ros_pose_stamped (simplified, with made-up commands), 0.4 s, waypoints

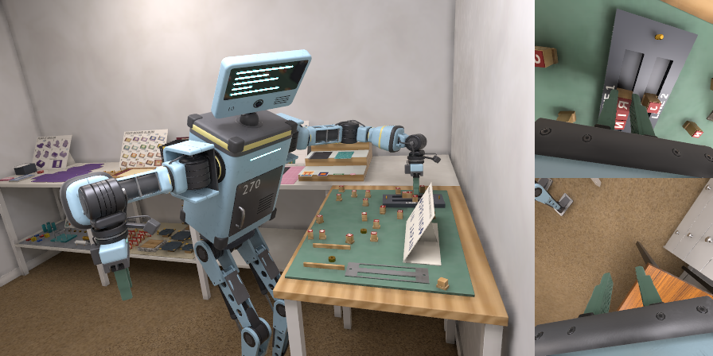R 293 -664 213, 0 1 -100, 86 -51 0, 36. L 496 543 55, 5 -13 -99, 38 -92 14, 19. Base. Camera 1008 -971 633, -64 72 -29, 76 63 -11
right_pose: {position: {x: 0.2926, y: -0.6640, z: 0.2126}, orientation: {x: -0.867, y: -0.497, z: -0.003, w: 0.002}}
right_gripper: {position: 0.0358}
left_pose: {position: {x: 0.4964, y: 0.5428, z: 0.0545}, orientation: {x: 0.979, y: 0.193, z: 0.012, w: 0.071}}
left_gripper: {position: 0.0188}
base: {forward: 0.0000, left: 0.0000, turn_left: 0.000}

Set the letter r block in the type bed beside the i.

right_pose: {position: {x: 0.2926, y: -0.6639, z: 0.2127}, orientation: {x: -0.867, y: -0.497, z: -0.003, w: 0.002}}
left_pose: {position: {x: 0.4940, y: 0.5401, z: 0.0469}, orientation: {x: 0.981, y: 0.193, z: -0.004, w: 0.006}}
left_gripper: {position: 0.0000}
